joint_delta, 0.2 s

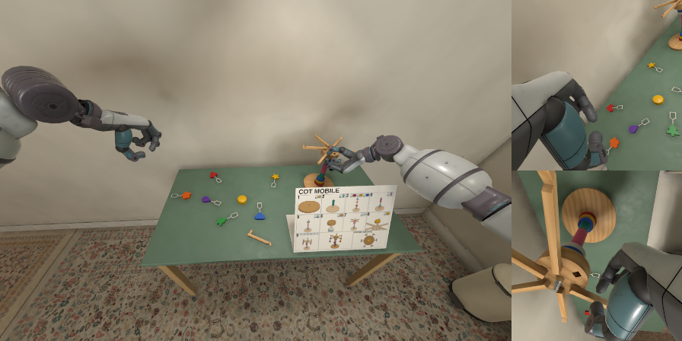R joints 58 61 -48 84 108 -54 132, 792 -366 272, 60 80 -9, -15 0 -99, 8, tips 25 38 133, 26 77 135, 9 55 82. L joints 80 75 -55 121 76 -68 22, 619 332 445, 1 1 -100, -92 39 0, 8, tips 24 -38 133, 26 -78 135, 9 -54 92. Torso joints 528. Base. Head -2 43. Camera 161 -3 788, 73 -3 -69, -4 -100 0

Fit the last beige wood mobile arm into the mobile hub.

R500528501523501472496501t499500500i499501500m500500507 L500500500500500500500499t500500500i500500500m500500500 B500500500
